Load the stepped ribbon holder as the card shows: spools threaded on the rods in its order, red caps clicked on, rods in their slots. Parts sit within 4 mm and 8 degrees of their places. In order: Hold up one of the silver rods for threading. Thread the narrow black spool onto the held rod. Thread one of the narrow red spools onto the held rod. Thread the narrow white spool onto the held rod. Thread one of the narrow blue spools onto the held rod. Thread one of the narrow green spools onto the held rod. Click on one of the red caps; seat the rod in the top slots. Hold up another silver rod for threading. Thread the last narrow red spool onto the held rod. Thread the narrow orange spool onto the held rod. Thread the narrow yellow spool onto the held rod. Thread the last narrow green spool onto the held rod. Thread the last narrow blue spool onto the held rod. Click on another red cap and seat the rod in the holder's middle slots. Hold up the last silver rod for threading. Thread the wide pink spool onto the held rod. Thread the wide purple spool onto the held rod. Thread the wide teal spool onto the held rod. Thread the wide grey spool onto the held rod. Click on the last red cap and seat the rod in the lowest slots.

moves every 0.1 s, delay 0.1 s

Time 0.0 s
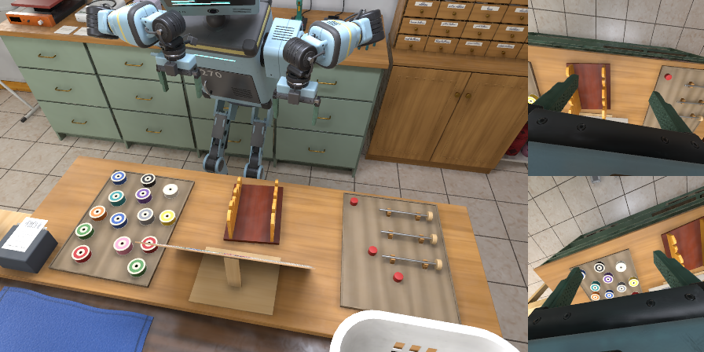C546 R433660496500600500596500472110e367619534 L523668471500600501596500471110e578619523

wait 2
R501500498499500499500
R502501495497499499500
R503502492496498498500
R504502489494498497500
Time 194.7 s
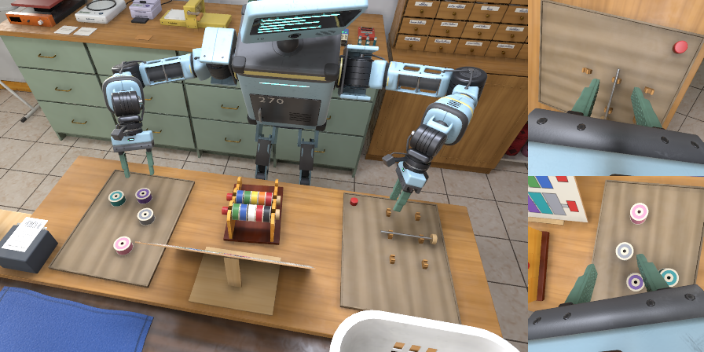C546 R404695436510586451402500480062e374668534 L597705417479595477513526596050e656649491

L550499485510500498500
L550501485509500498500e493494489
L547512486509500497500
L541523487508500497500
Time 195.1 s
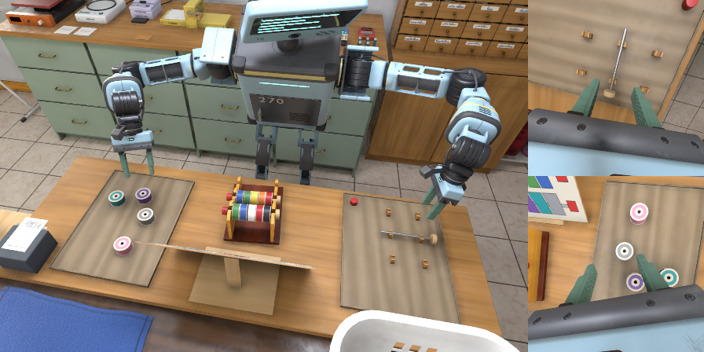C546 R404695436510586451402500480062e374668534 L622705410481598494515509598050e654648488

L529536492506500498500
L516542495503500499500
L507536498
L502525499
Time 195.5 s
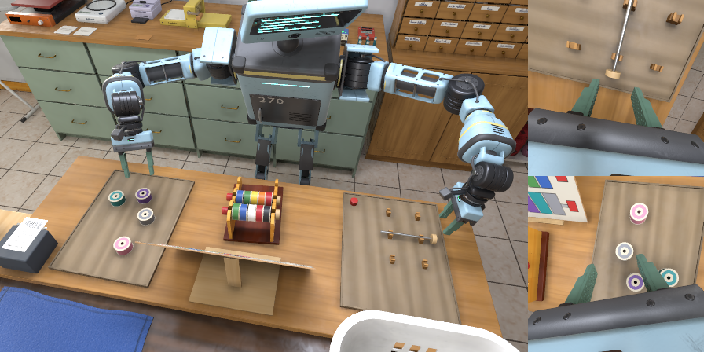C546 R404695436510586451402500480062e374668534 L635719406483599503515500599050e650651481

L500512500
L500504500
hold
hold
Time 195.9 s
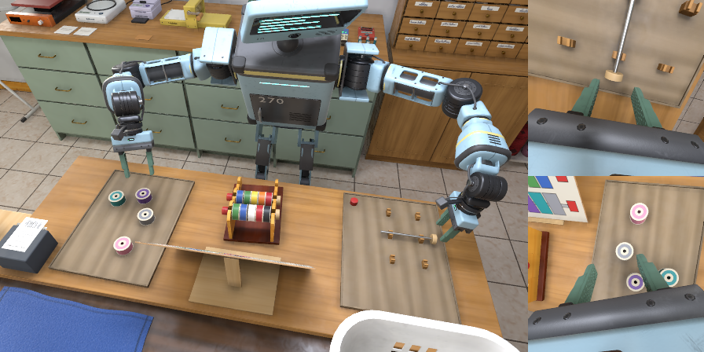C546 R404695436510586451402500480062e374668534 L635725406484599503515500599050e650653480

L497506499500501500500
L495513498
L495517498500501500500
L496517498
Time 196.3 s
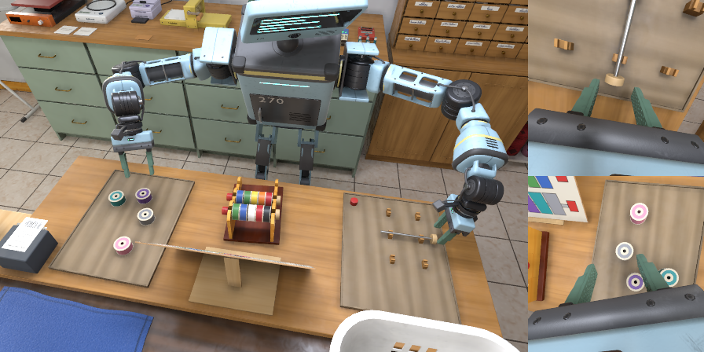C546 R404695436510586451402500480062e374668534 L634729406484599503516500599050e649654479

L498516499500501500500e496501495
L499513499
L500506499
L500502500
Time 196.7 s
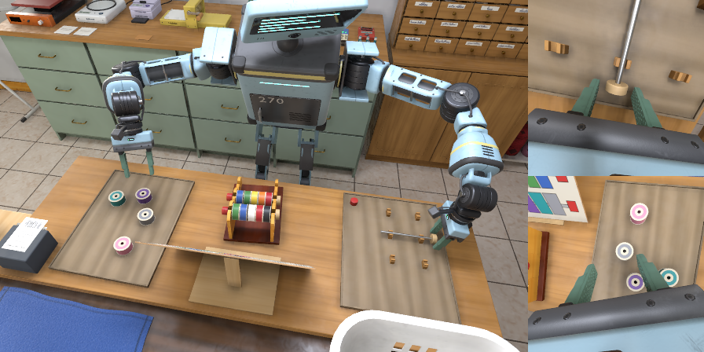C546 R404695436510586451402500480062e374668534 L633735405484599503517500599050e647655477

L500500500
hold
L500500500500500500460
L500500500500500500460
L500500500500500500460
L500500500500500500464
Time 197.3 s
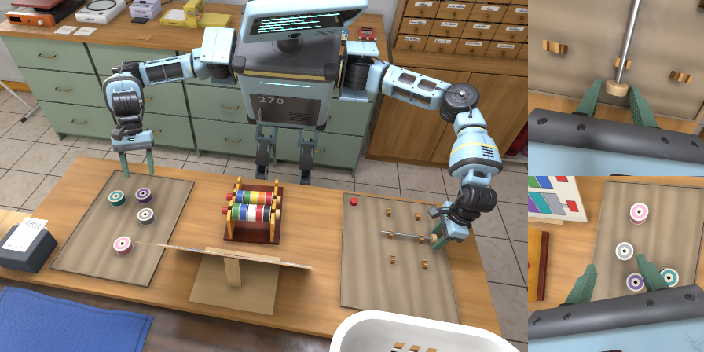C546 R404695436510586451402500480062e374668534 L633736405484599503517500599036e647656476

hold
hold
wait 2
R497505489 L500488500
R493510477 L499475500499500500500
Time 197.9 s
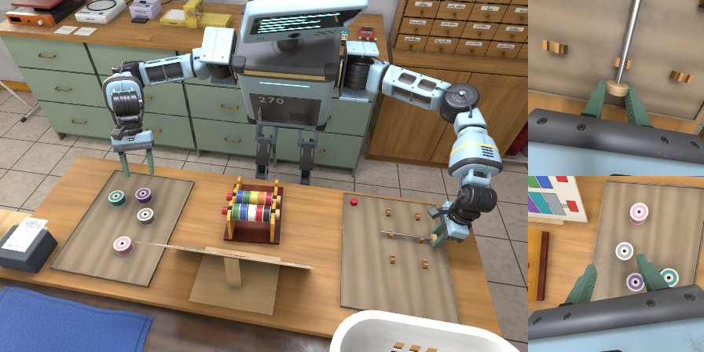C546 R404695435510586451402500480062e374668534 L633735405484599503517500599030e647656476

R489515466 L494463499498500500500
R486518459 L488458500496499500500
R486520455 L474462499491498501500
R486520454 L461472499487498502500
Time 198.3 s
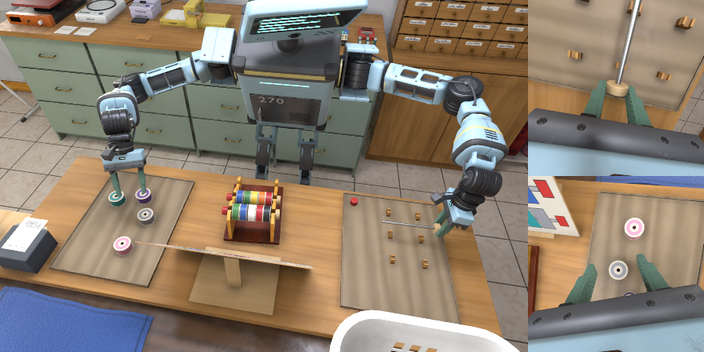C546 R400701422510587451402500480062e378674522 L631721405484599499517504599030e650652481

R485521454500501500500 L454480498484498502500
R485523455 L451484498483497502500e505495510
R488529463 L450486498482497502500
R491534473 L450486498482498502500
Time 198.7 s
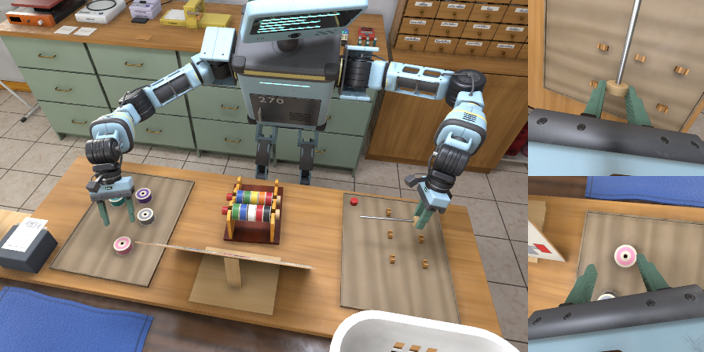C546 R394712400511587451402501480062e387679504 L609710404483595473512529595030e654650487

R495531486 L450486499482498502500
R498523495 L450486499482497502500
R498513499 L450485499483497502500
L450485499483498502500e486491481
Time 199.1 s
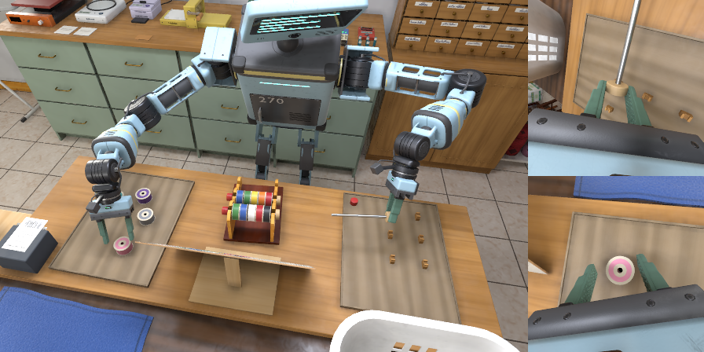C546 R392724394510587451402501481062e392683498 L587704403483583447508554584030e653648485

R500500500 L451485498482498502500e482491477
L451485498482497502500e477494472
L451485499482497502500e471497468
L451484499482497502500e468496467
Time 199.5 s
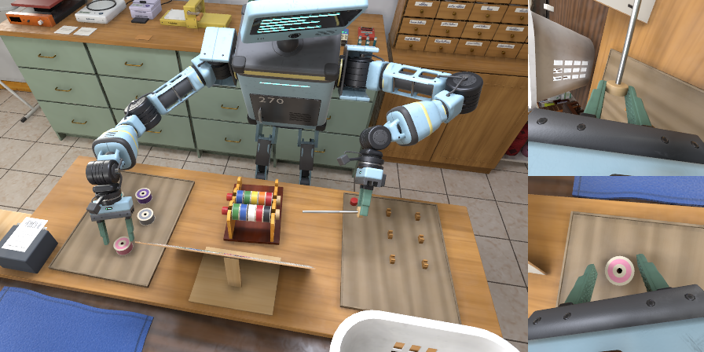C546 R392724394510586451402501481062e392684498 L565698402484566427504574567030e645645475

L453484500483497502500e464498467
L456486500484498501500e462501469
L466489500487498501500e467502476
L477491500491499501500e477500485
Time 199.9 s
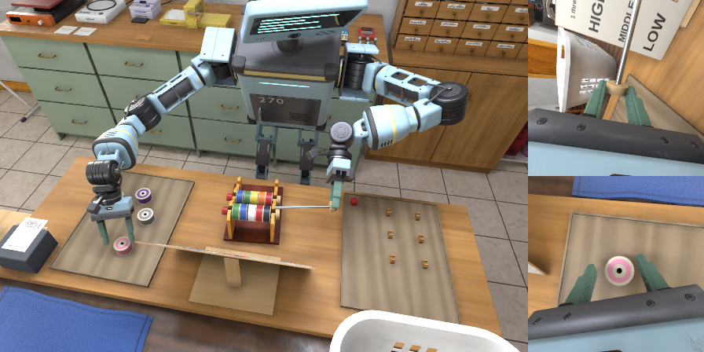C546 R392724394510586451402501481062e392684498 L546692402486546412500589546030e629644461

L489495500
L497499500
hold
hold
